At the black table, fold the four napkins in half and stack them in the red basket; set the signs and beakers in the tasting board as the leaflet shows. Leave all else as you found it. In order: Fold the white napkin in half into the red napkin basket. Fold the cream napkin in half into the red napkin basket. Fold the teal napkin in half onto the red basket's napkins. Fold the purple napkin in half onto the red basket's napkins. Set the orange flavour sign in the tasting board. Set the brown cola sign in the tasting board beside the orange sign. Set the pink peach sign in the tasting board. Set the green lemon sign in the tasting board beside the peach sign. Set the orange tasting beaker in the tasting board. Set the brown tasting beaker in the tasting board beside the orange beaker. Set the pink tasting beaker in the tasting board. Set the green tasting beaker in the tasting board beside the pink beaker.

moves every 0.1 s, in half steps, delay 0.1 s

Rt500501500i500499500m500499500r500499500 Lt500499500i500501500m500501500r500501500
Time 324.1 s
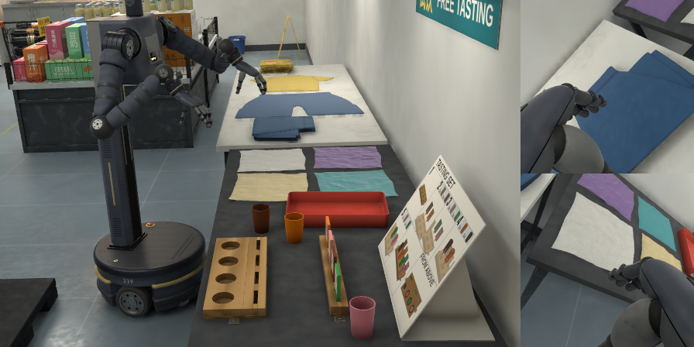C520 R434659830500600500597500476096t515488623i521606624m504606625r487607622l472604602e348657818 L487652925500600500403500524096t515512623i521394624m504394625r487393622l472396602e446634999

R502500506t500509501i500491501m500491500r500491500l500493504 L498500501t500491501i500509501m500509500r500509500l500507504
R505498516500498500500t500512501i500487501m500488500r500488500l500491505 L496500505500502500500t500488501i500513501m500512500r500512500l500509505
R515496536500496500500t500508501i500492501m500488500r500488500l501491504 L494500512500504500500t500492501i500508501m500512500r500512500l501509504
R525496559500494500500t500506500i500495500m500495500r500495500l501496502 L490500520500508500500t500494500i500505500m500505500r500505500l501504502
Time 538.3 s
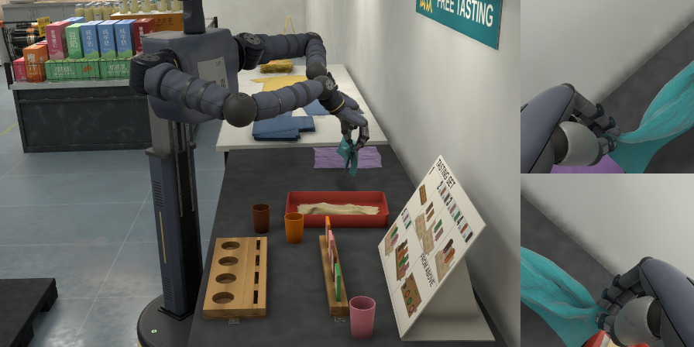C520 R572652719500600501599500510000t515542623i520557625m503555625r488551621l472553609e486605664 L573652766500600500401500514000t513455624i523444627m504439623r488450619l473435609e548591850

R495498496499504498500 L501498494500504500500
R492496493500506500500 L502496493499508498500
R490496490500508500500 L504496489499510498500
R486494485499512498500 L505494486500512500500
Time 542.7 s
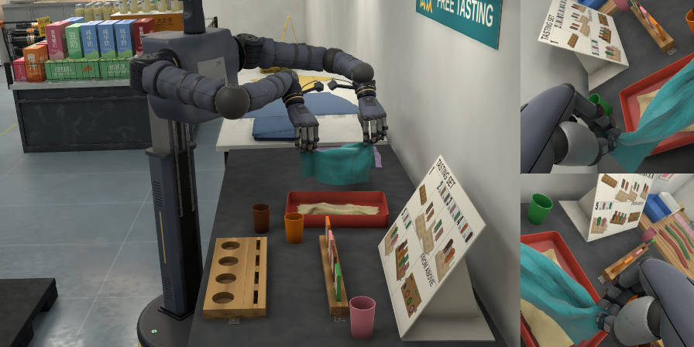C520 R535645696502600492539492408000t515542623i520557625m503555625r488551621l472553609e481596655 L581645708502600493491508599000t513454624i523445626m505442622r488450619l473435609e567601814

R489500496500518500500e508472507 L494500466497518500500e507500467
R490500497500516500500e506472505 L496498468499518498500
R490500497498516501500e506476508 L493500468500518500500
R491498495498518501500e507482509 L493500468500518500500
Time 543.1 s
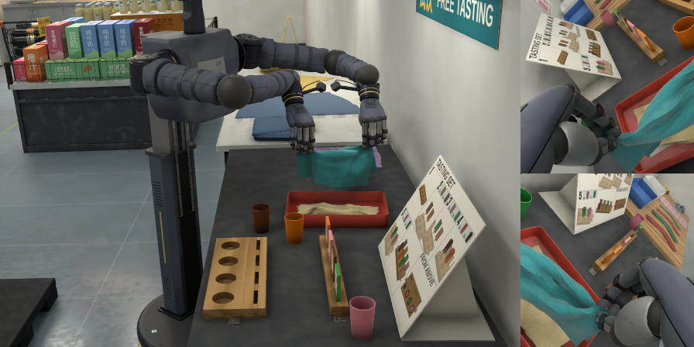C520 R533645696501600492526492404000t515542623i520557625m503555625r488551621l472553609e483590657 L580645700501600492505508600000t513454624i523445626m505442622r488450619l473435609e568602806

R491498495500518500500e506482508 L493500468499518498500
R490502497500516500500e506486505 L491502472500516500500
R493496498500512500500e504482505 L495496474498514501500
R494500499500510500500e504484505 L494500479500510500500e499500486
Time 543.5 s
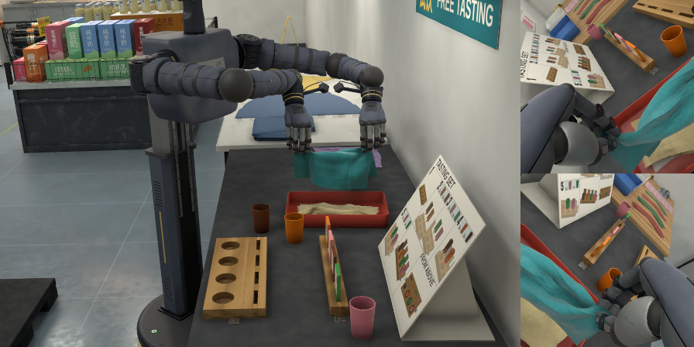C520 R531645695500600491515491402000t515542623i520557625m503555625r488551621l472553609e484586658 L578645694500600491516509598000t513454624i523445626m505442622r488450619l473435609e569603799

R496500498500508500500e504484505 L495500486500508500500e501504482
R497500500500506500500e502482506 L497500490500506500500
Re502486503
hold
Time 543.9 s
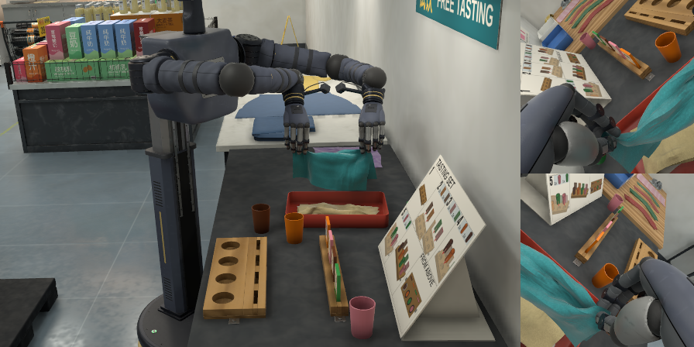C520 R530645694500600491507491401000t515542623i520557625m503555625r488551621l472553609e485583659 L577645690499600491524509597000t513454624i523445626m505442622r488450619l473435609e569604794

hold
hold
L499498498
hold
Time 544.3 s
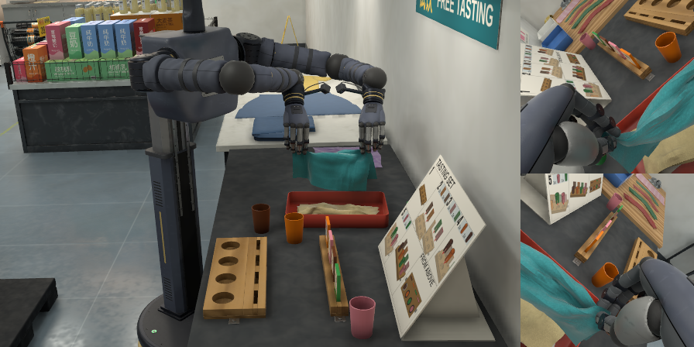C520 R530645694499600491507491401000t515542623i520557625m503555625r488551621l472553609e485582659 L577645690499600491524509597000t513454624i523445626m505442622r488450619l473435609e569603794

hold
hold
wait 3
L501502502
R501502502 L501504504
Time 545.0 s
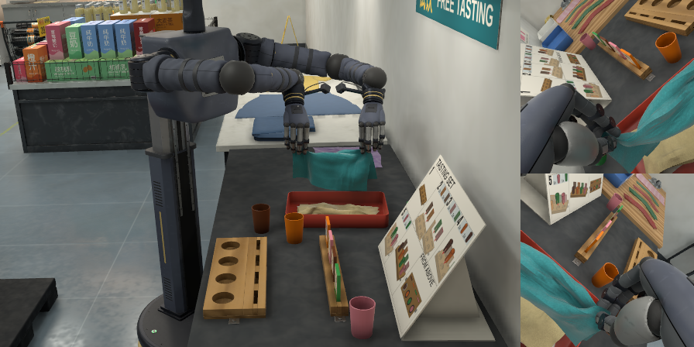C520 R530645694499600491507491401000t515542623i520557625m503555625r488551621l472553609e485582659 L577645690499600491524509597000t513454624i523445626m505442622r488450619l473435609e569603794

R502504506 L503506508
R505508509e504520505 L504506512
R506510511500498500500e505528506 L507510515502498499500
R506512511e506522508 L507512515
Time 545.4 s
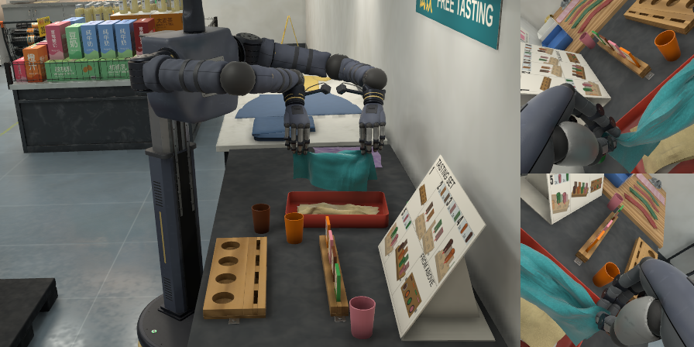C520 R530646695500600491507491401000t515542623i520557625m503555625r488551621l472553609e486584660 L578646691499600491524509597000t513454624i523445626m505442622r488450619l473435609e569604795

R506512511500498500500e505516509 L507512515500498500500
R505516509502496499500 L505514514501498502500
R505516509 L507516512503496500500
R503518508500498500500e502524506 L506518511
